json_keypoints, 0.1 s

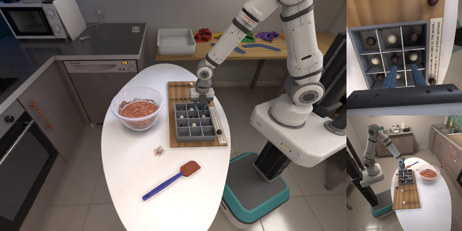R 399 -239 93, 0 1 -100, -92 40 0, 34. Base. Camera 818 307 688, -32 -65 -69, -90 44 1
{"arm": {"points": [399.3, -240.2, 213.1, 424.3, -249.6, 93.0, 374.4, -227.8, 93.2]}, "base": [0.0, 0.0, 0.000]}

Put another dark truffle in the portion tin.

{"arm": {"points": [356.6, -272.4, 208.9, 381.3, -282.1, 88.7, 331.4, -260.4, 89.1]}, "base": [-0.1, 0.0, -0.001]}
